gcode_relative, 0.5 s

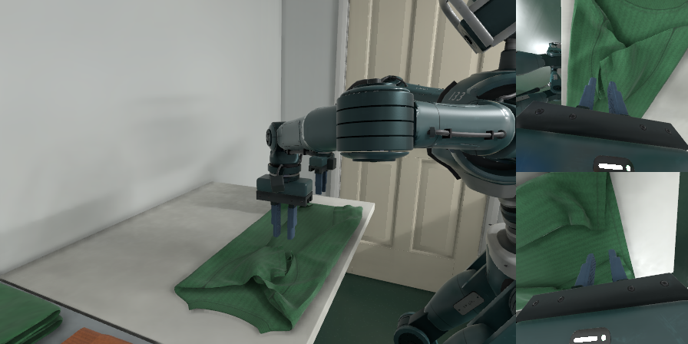R 479 -184 879, 1 -1 -100, -11 -99 1, 25. L 428 268 915, 0 0 -100, 100 1 0, 22. Base. Camera 166 914 1226, 44 -87 -24, -89 -45 -1

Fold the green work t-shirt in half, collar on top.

T1 G91 G1 X-0.9 Y4.1 Z11.1 A0.0 B0.7 C-1.6 S25.2
